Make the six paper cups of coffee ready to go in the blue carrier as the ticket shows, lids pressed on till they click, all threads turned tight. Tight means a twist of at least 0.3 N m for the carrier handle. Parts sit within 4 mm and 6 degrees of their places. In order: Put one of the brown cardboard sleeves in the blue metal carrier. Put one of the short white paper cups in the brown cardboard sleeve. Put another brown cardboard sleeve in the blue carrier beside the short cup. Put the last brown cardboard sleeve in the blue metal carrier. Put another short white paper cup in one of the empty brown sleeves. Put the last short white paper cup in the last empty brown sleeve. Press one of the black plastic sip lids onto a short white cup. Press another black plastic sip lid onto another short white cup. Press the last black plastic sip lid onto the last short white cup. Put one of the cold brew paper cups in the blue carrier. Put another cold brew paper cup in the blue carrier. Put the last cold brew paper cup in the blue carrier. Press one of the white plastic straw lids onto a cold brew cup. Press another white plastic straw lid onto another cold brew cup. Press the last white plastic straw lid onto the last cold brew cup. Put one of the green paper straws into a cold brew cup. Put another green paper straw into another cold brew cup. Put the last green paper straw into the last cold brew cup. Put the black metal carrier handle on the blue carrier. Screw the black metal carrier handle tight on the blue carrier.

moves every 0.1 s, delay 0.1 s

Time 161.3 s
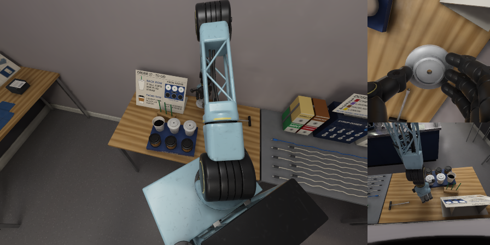C558 R530747445499600504485496599055t500460676i530536678m500538679r470536678e518573392

R458492462
R456493465
R455493468
R454492471
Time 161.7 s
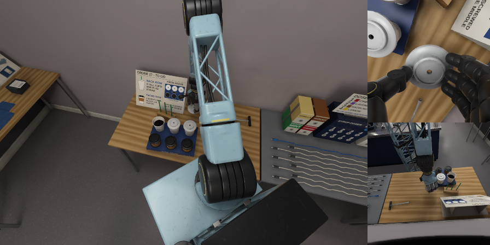C558 R515744432499600504485496599055t500460676i530536678m500538679r470536678e510567388

R452491475
R450491478
R448491482
R447491485
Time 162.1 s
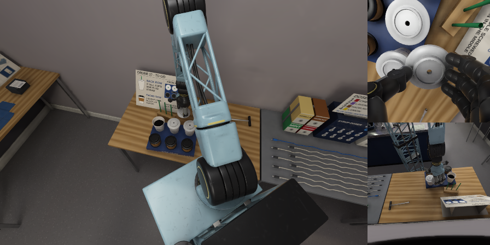C558 R493741420499600504485496599055t500460676i530536678m500538679r470536678e491561380

R445491487
R444491489e452497475
R447495490
R453502492
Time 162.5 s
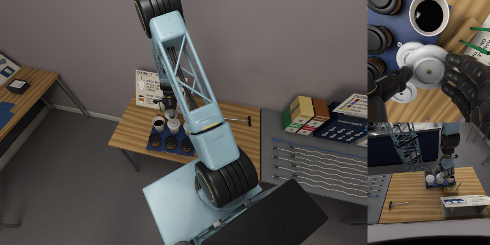C558 R471737416499600503485497599055t500460676i530536678m500538679r470536678e473560371

R464512494
R476522497
R486527497
R494524499
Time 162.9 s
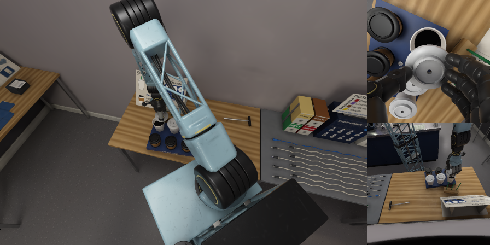C558 R458741414500600503485497599055t500460676i530536678m500538679r470536678e465564369

R498515499
R501507500
hold
hold
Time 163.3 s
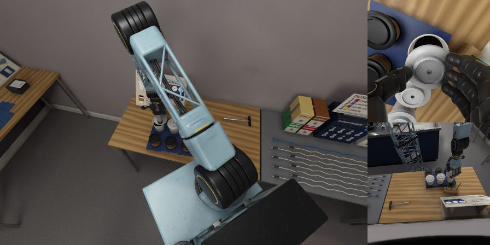C558 R456749413499600503485497599055t500460676i530536678m500538679r470536678e463570372

hold
R494503498501500500500
R489508497
R487512496
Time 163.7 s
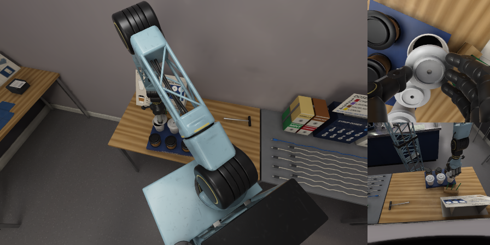C558 R456749413499600504485496599055t500460676i530536678m500538679r470536678e463571372

R490514497500500499500
R495512498
R498509500
R500507501501500500500
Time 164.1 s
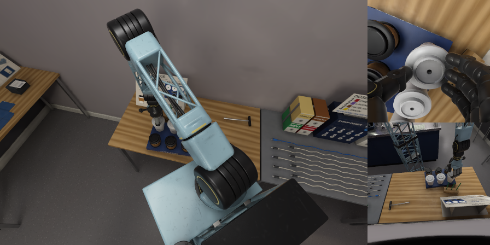C558 R452754412500600504485496599055t500460676i530536678m500538679r470536678e458576372

R501507500
R500507499
R500508500r500501500
R500509500t500499500i500502500m500500499r500503500
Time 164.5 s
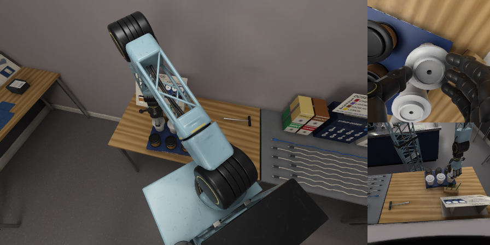C558 R452756412500600505485496599055t500460676i530536678m500538678r470536678e458577372

R500509500t500496500i500506500m500504500r500506500
Rt500494500i500508500m500506500r500508500
Rt500493500i500509500m500506500r500509500
Rt500491501i500509501m500507501r500508501
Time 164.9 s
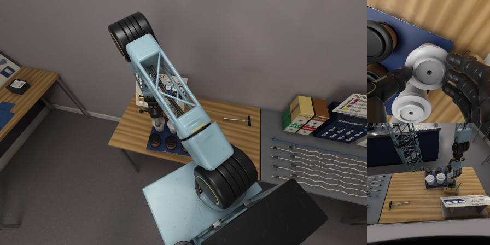C558 R451756413500600504485496599056t500460675i530538677m500539678r470538678e458578373

Rt500491501m500508501r500505500
Rt500490502i500501500m500509501r500501500
R500506499t500489502i500499500m500510502r500499500
R500502498t500489502m500510502
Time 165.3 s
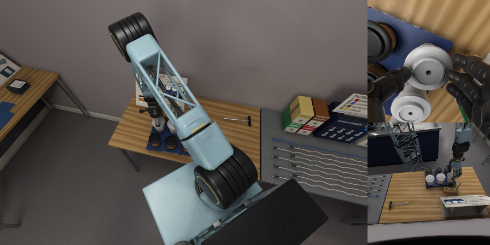C558 R451756413500600504485496599059t500458674i530546678m500540677r470546678e458578373

R501497498t500488502m500510502
R501491498
R501479500m500498500
R500465500501500500500t500503500m500495499
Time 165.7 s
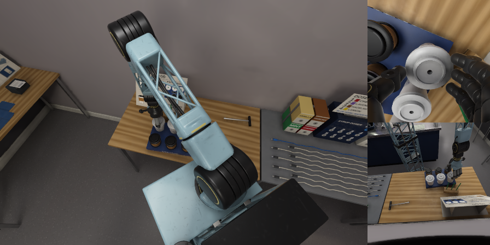C558 R452754412500600504485496599080t500447677i530545678m500551679r470545678e459574371

R500460505502500501500t500503499i500496500m500497499r500496500
R500463513503500501500t500507499i500493500m500496499r500493500
R501472528503500500500t500509500i500490500m500494500r500490500
R500482543502500500500t500511500i500489500m500491500r500489500
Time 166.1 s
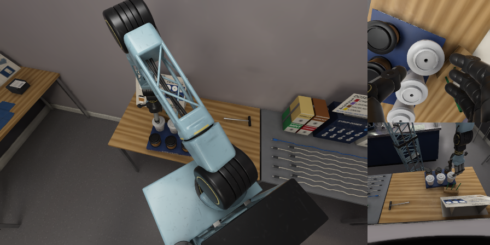C558 R452741415499600507485493599073t500450676i530542678m500546678r470542678e461564367

R499489554502500501500t500512500i500488500m500489500r500488500
R500492559503500501500t500512500i500488500m500488500r500488500
R502494555504500501500t500512500i500488500m500488500r500488500e502516511
R501497544t500513500i500495500m500488500r500495500e501516510
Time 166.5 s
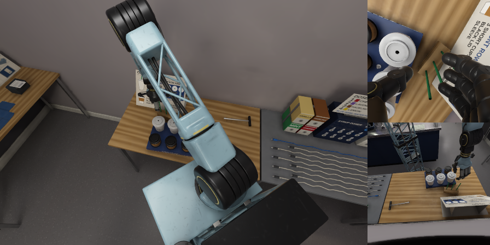C558 R452735434498599510485489598050t500462676i530528678m500535678r470528678e463566369

R499503530503500501500t500512500i500495500m500489500r500495500
R500509517t500503499i500497499m500499499r500497499
R500511506502500500500t500501500i500498500m500499500r500498500
R500507501t500503500i500499500m500497500
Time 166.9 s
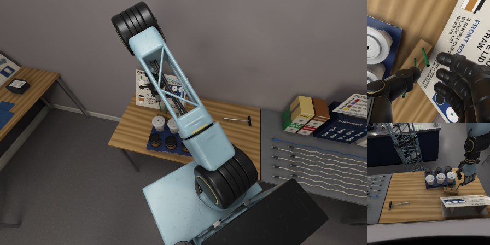C558 R452735448498599513485486598025t500474676i530521678m500523678r470521678e463572372

Rt500503499i500499500m500498500r500499500
Rt500506498i500498499m500498499r500498499
Rt500502500i500499500m500498500r500500499
R500500500t500501500i500499500m500499500r500499500
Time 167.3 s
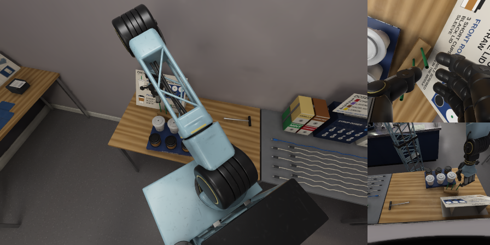C558 R452737448498599515485485598022t500477675i530520678m500522678r470520678e463573373

R499505500t500501500i500499500m500499500r500499500
R500512500t500499500i500501500m500501500r500501500
R500520500t500500501m500499500r500501500
R500524500i500499500r500499500
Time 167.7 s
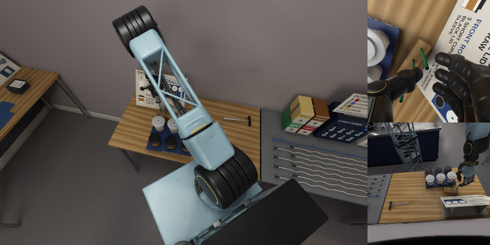C558 R452739448498599515485485598019t500478675i530519678m500521678r470519678e462575374

R500521500t500504500i500495500m500496500r500496500
R500515500t500505500
R500507500t500505500i500495500m500496500r500496500
Rt500505500i500495500m500496500r500496500
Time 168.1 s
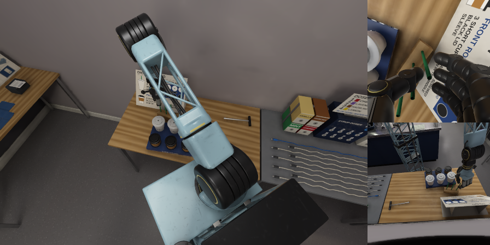C558 R452747448498599514485485598015t500480676i530516678m500518678r470517678e462581377

Rt500505500i500495500m500496500r500496500
R500500499t500505500i500495500m500496500r500496500
Rt500505500i500495500m500496500r500496500
Rt500499500i500496500m500501500r500496500
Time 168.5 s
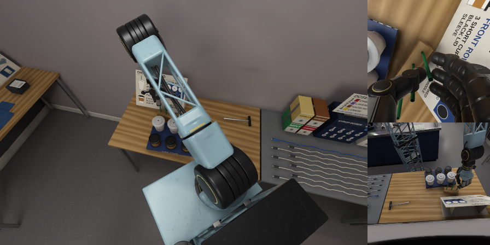C558 R452748448498599515485485598006t500485676i530511678m500514678r470512678e462582377

Rr500496501
R500496500t500503499i500500499m500498499r500501500
R500489500
R500478500i500501500
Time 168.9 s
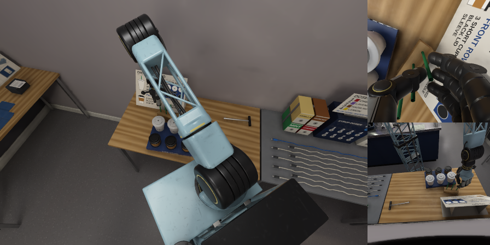C558 R452748448498599515485485598007t500485676i530507678m500515678r470509678e462581377

R500469500r500501500
R500468500m500497499
R500473500
R501483500
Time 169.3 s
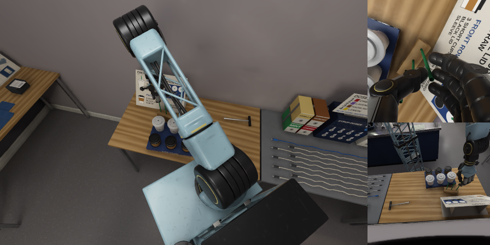C558 R452737448498599515485485598005t500487676i530508678m500515678r470511678e463573373

R500492501
hold
hold
hold
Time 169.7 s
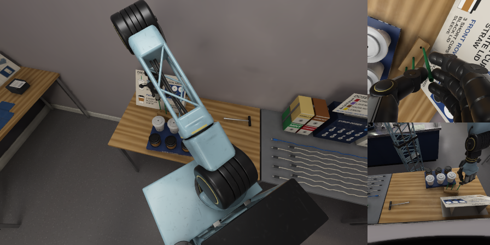C558 R452732448498599515485485598004t500487676i530508678m500515678r470511678e463570371

R500492499
R500484498
R500472495
R501466490499500500500
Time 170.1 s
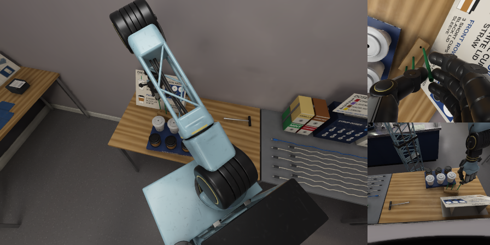C558 R452729448498599515485485598004t500487676i530508678m500515678r470511678e463567370

R501462483
R503465474499500499500
R503472463499500499500
R502478455498500499500
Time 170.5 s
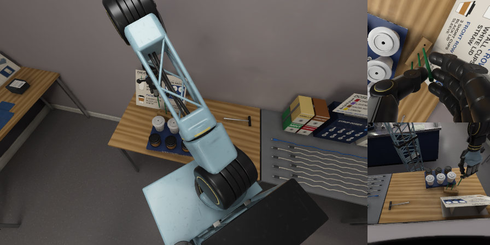C558 R452716442498599514485485598004t500487676i530508678m500515678r470511678e465555362

R503484449
R503488448
R503494455e496481476
R501499465498500499500e495489483
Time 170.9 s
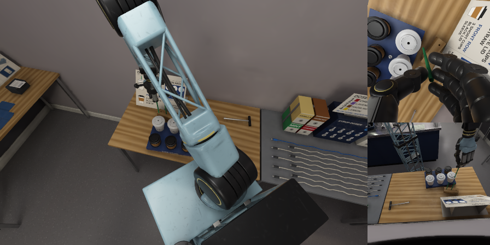C558 R453708422498599513485487598004t500487676i530508678m500515678r470511678e466542351

R501507480e495499494
R500511492e497505503
R501509498
hold
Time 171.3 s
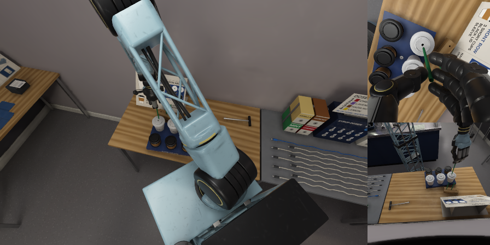C558 R454710413499599512485488598004t500487676i530508678m500515678r470511678e464541347

R500500499
hold
hold
R497503500
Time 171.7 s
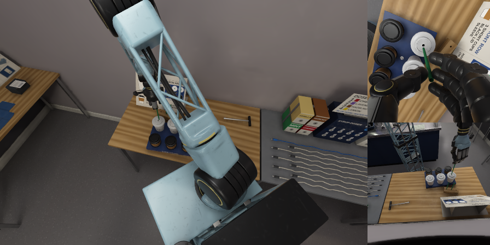C558 R454711412499599512485488598004t500487676i530508678m500515678r470511678e464541348

R494505499
R494508499
R497509499
R500511500
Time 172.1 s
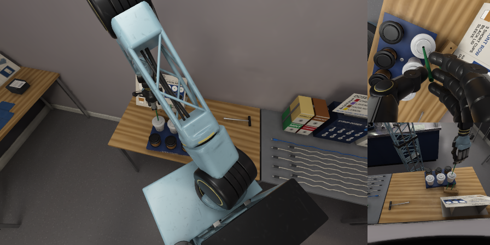C558 R452713412499599512484488598004t500487676i530508678m500515678r470511678e463543349

R501514501
R500524501
R499534500
R499540499
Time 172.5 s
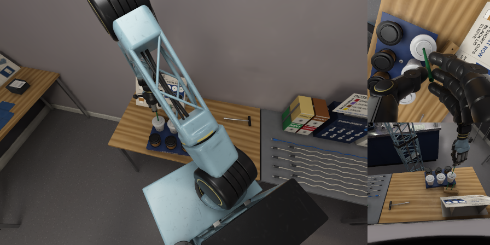C558 R452719412499599512485488598004t500487676i530508678m500515678r470511678e461547353

R500541500501500500500
R500539499
R500535500
R501529500500500500500
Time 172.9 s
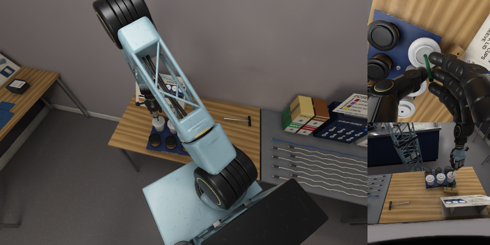C558 R451735412500599512484488598004t500487676i530508678m500515678r470511678e459559361

R501522500
R500513499
R500506499
R500502500
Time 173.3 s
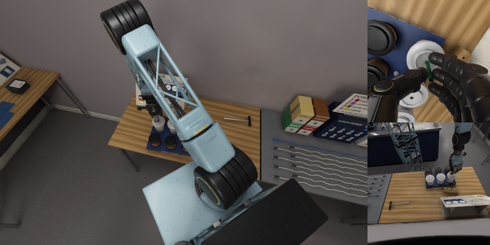C558 R452745412500599512484489598004t500487676i530508678m500515678r470511678e459567366

R500503500t500501500
Rt500501500m500499500
Rt500499500m500501500
Ri500501500r500501500
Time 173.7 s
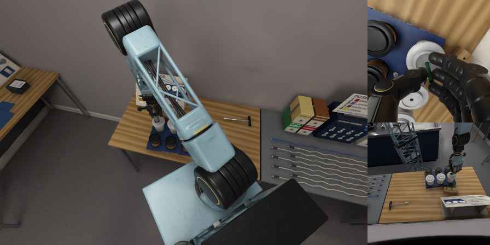C558 R452746412500599512485488598005t500487676i530508678m500515678r470511678e459567367

Rt500498500i500502500m500501500r500502500
Rm500502500
Rt500496500i500504500m500503500r500504500
Rt500495500i500507500m500504500r500505500
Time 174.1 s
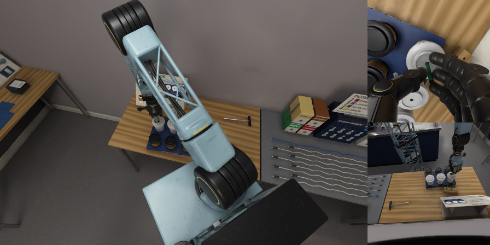C558 R451746412500599512485488598007t500486676i530509678m500516678r470512678e459567367

Rm500502500
Rm500499500
hold
Ri500501500m500498500
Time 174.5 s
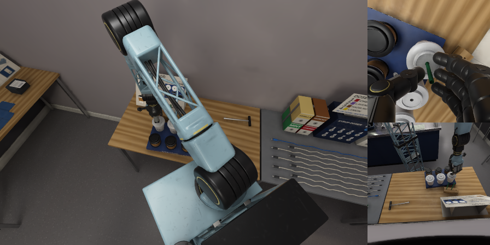C558 R451746412500599512485488598015t500481676i530516678m500519678r470517678e459567367

hold
hold
R500492500i500501500r500501500
R500483500t500497500i500503500m500503500r500503500
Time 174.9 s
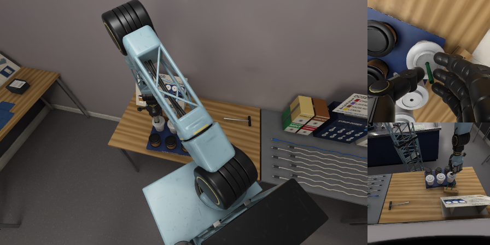C558 R451746412500599512485488598013t500481676i530517678m500517678r470517678e459567367

R500472500
R501467501
R503473507
R506484514500500500500i500501500
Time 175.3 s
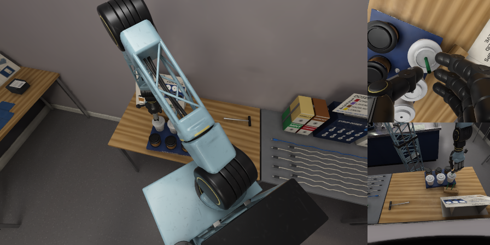C558 R452735412500599512485488598018t500478676i530519678m500520678r470520678e460558361

R511495528501500500500
R515499541
R519501550501500501500
R519502552
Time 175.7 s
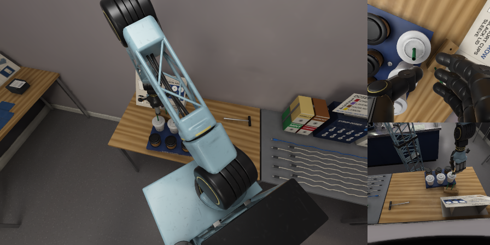C558 R456732425500599513485487598019t500478676i530520678m500520678r470520678e465560367

R518503546501500501500
R514505536501500501500e511515517
R508509521
R504512510
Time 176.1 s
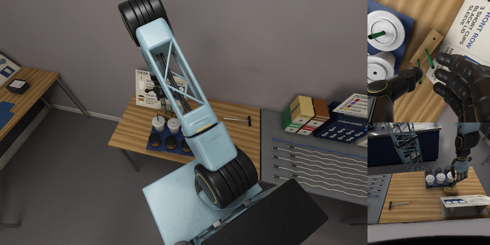C558 R462734440498599514485486598019t500478676i530520678m500520678r470520678e470565373

R501509503
hold
R500500499
hold
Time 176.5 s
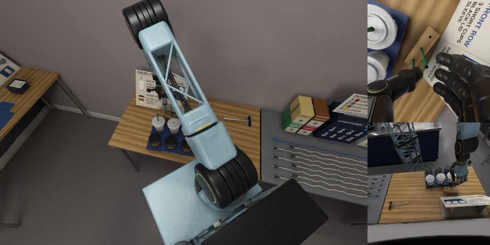C558 R463737443498599514485486598019t500478676i530520678m500520678r470520678e471568375

hold
R499506500
R499512500
R499520500
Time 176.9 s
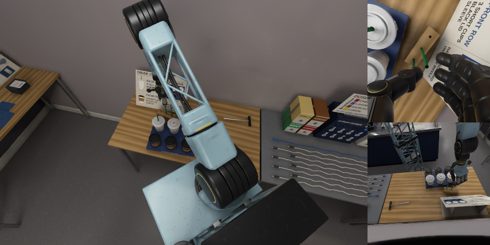C558 R463738443498599514485486598019t500478676i530520678m500520678r470520678e471569376

R499523501t500502500i500499500m500498500r500499500
R500521499t500506500i500495500m500494500r500496500
R500515499
R501507500t500506500i500495500m500494500r500496500
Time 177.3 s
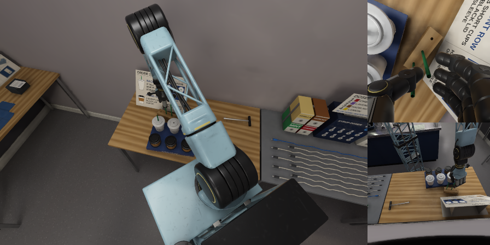C558 R463747443498599514485486598013t500481676i530518678m500517678r470518678e471576379

Rt500506500i500495500m500494500r500495500
Rt500506500i500495500m500494500
Rt500500499i500495500m500499499r500495500
Ri500495500r500495500
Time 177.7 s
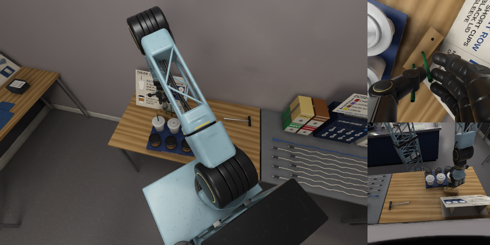C558 R463748443498599514485486598005t500485677i530513678m500513679r470513678e471577380

R500500500t500499499i500495500r500495500
Rt500502500i500500499m500498500r500501500
R500496500t500503500i500501500m500498500r500501500
R500488500
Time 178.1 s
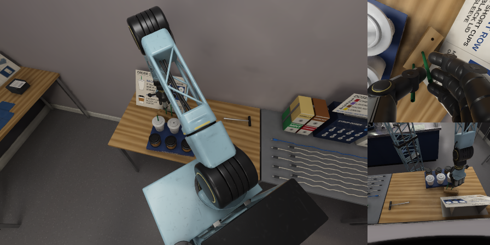C558 R463748443498599514485486598005t500485676i530508678m500513679r470510678e471577380

R500478500m500497499
R500470499
R500468499t500502499
R500473500500500500500
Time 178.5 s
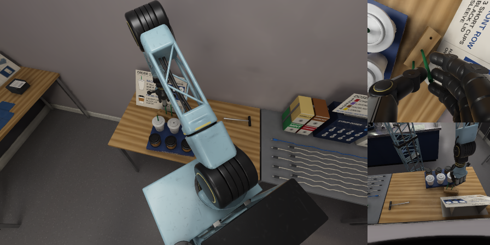C558 R463741443498599515485485598004t500486676i530509678m500513679r470510678e471571377

R500483500
R500493500
hold
R500500500
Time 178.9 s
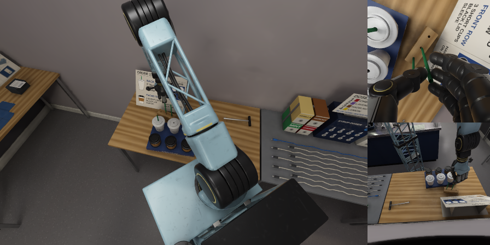C558 R463733443498599515485485598004t500486676i530509678m500513679r470510678e471565374

hold
R501498500
R500492500
R500483499
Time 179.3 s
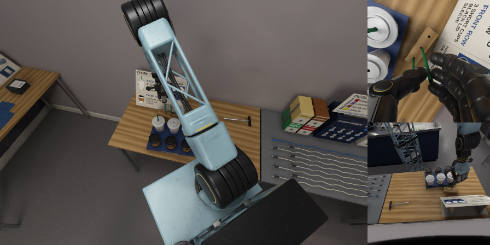C558 R463732443498599515485485598004t500486676i530509678m500513679r470510678e471564373

R501469497
R503459495
R506458488
R509463479
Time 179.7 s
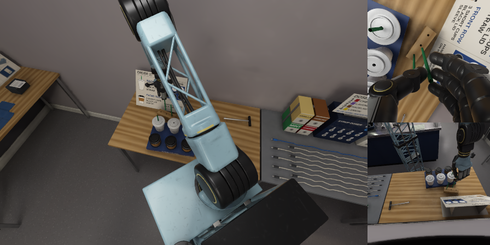C558 R464719442498599515485485598004t500486676i530509678m500513679r470510678e473553366

R514472470
R518480462
R522489454
R524494450
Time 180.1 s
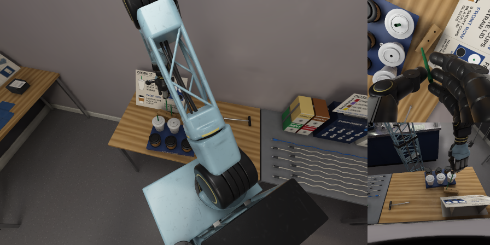C558 R469709431498599515485485598004t500486676i530509678m500513679r470510678e477543359

R523497452
R522498458
R520499471498500500500
R518501484
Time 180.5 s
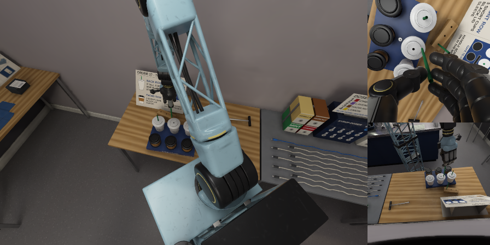C558 R477707412498599515485484598004t500486676i530509678m500513679r470510678e485534354

R512507495
R505513499
R500511500
hold
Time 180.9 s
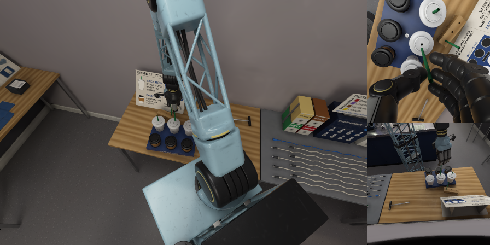C558 R482711407497599514485486598004t500486676i530509678m500513679r470510678e489534357

hold
hold
hold
R496502500
